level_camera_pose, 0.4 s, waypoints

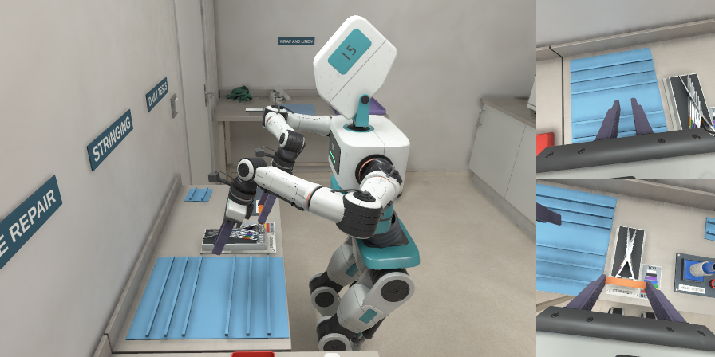R -20 648 1111, -36 93 -1, -2 0 100, 89. L -142 646 910, -39 92 0, -1 0 100, 26. Base. Camera 778, 0 43 90, 100 0 0
R495662528464593499498500600089 L465662477461592500499500600026 B500500500

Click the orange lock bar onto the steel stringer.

R495664528465594499499500600079
